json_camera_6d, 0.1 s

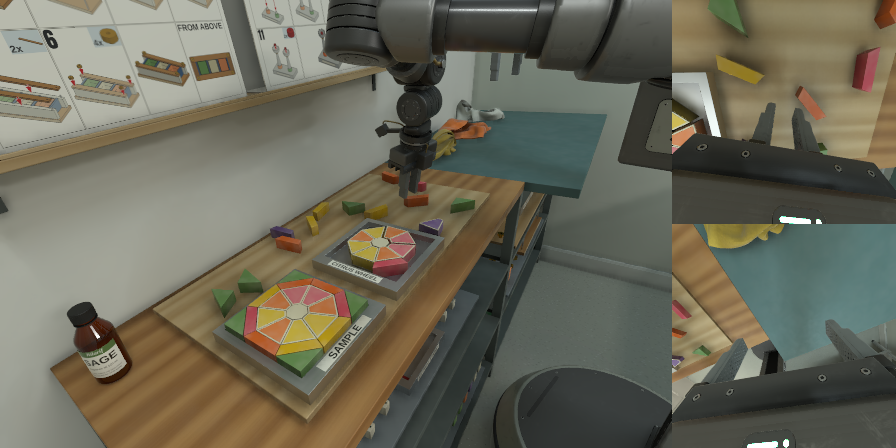R 496 -441 1027, 10 88 47, 77 -37 52, 110. L 176 -82 852, 2 78 62, 77 -40 49, 25. Base. Camera 420, -10 -88 -47
{"right": {"position": [0.496, -0.441, 1.027], "rotation": [-0.629, -0.314, 0.711, 0.771, -0.365, 0.521], "gripper": 0.110}, "left": {"position": [0.176, -0.082, 0.852], "rotation": [-0.632, -0.471, 0.616, 0.775, -0.403, 0.487], "gripper": 0.025}, "base": [0.000, 0.000, 0.000]}

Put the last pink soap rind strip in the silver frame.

{"right": {"position": [0.497, -0.442, 1.026], "rotation": [-0.630, -0.315, 0.710, 0.771, -0.365, 0.522], "gripper": 0.110}, "left": {"position": [0.192, -0.110, 0.897], "rotation": [-0.712, -0.371, 0.597, 0.701, -0.429, 0.569], "gripper": 0.025}, "base": [0.000, 0.000, 0.000]}
